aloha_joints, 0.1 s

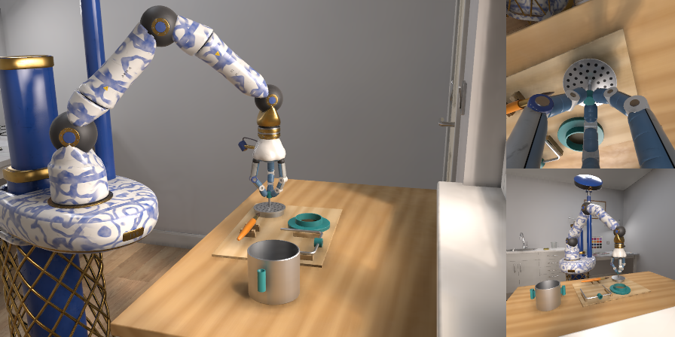R joints -50 36 5 96 -3 49 -10, 354 395 69, -1 0 -100, 42 91 0, 10, tips 0 -14 147, 10 6 146, -12 7 147. Torso joints 536. Base. Camera 1257 -633 496, -66 71 -26, 73 68 -2
[-0.869, 0.626, 0.081, 1.670, -0.056, 0.852, -0.170, 0.07, 0.000, -0.014, 0.147, 0.010, 0.006, 0.146, -0.012, 0.007, 0.147, 0.536, 0.000, 0.000, 0.000]

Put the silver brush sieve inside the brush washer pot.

[-0.861, 0.587, 0.083, 1.653, -0.052, 0.908, -0.171, 0.00, 0.000, -0.006, 0.143, 0.002, 0.001, 0.142, -0.002, 0.001, 0.141, 0.536, 0.000, 0.000, 0.000]
